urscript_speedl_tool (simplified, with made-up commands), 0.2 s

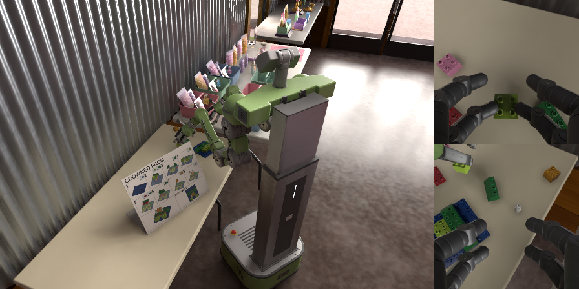R -53 1143 1767, -63 76 -15, -22 1 98, 44, tips 18 -30 147, 18 30 147, -18 30 147, -18 -30 147. L -238 1193 1616, -61 79 7, 10 0 99, 43, tips 18 30 146, 18 -30 147, -18 -18 145, -18 17 145. Base. Camera 1279, 0 60 80, 100 -1 0

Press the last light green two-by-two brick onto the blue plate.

right: speedl(in_tool([0.000, 0.000, 0.000, 0.00, 0.00, 0.00]), a=5)
right: rq_move(166)
right: set_thumb([0.000, 0.000, 0.000])
right: set_index([0.000, 0.000, 0.000])
right: set_middle([0.000, 0.000, 0.000])
right: set_ring([0.000, 0.000, 0.000])
left: speedl(in_tool([-0.152, -0.019, -0.142, -0.44, 0.01, 0.56]), a=5)
left: rq_move(167)
left: set_thumb([0.000, 0.000, 0.000])
left: set_index([0.000, 0.000, 0.000])
left: set_middle([0.000, 0.000, 0.000])
left: set_ring([0.000, 0.000, 0.000])
set_base([0.000, 0.000, 0.00])
